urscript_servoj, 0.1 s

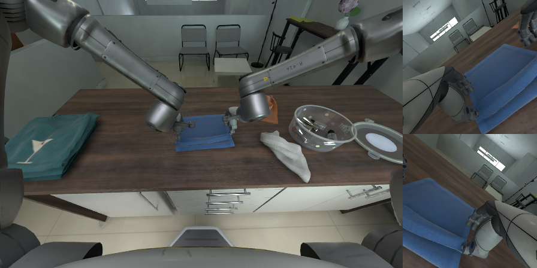R joints 109 54 -116 117 -126 47 -80, 576 -132 916, 1 3 -100, 99 10 2, 40, tips 14 23 134, 25 79 136, 7 79 135, -11 79 131. L joints 118 42 -122 122 -126 53 -57, 539 98 917, 2 -3 -100, -100 -4 -2, 40, tips 14 -23 134, 25 -79 135, 7 -79 135, -11 -79 132. Torso joints 683. Base. Head 0 49. Camera 134 -1 1379, 66 0 -75, 0 -100 0
servoj([1.9050, 0.9369, -2.0286, 2.0357, -2.2072, 0.8276, -1.3967]) # right
rq_move(157) # right
set_thumb([0.014, 0.023, 0.134]) # right
set_index([0.025, 0.079, 0.136]) # right
set_middle([0.007, 0.079, 0.135]) # right
set_ring([-0.011, 0.079, 0.131]) # right
servoj([2.0545, 0.7318, -2.1343, 2.1220, -2.2029, 0.9299, -0.9916]) # left
rq_move(157) # left
set_thumb([0.014, -0.023, 0.134]) # left
set_index([0.025, -0.079, 0.135]) # left
set_middle([0.007, -0.079, 0.135]) # left
set_ring([-0.011, -0.079, 0.132]) # left
set_torso([0.683])
set_base([0.000, 0.000, 0.0000])
set_head([0.0008, 0.8493])

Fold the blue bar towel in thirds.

servoj([1.9280, 0.9434, -2.0329, 2.0351, -2.1887, 0.8222, -1.4082]) # right
set_index([0.025, 0.079, 0.135]) # right
servoj([2.0733, 0.7435, -2.1336, 2.1259, -2.1888, 0.9277, -1.0047]) # left
rq_move(156) # left
set_thumb([0.014, -0.022, 0.135]) # left
set_ring([-0.011, -0.078, 0.131]) # left
set_base([0.000, 0.000, 0.0002])
set_head([0.0018, 0.8486])
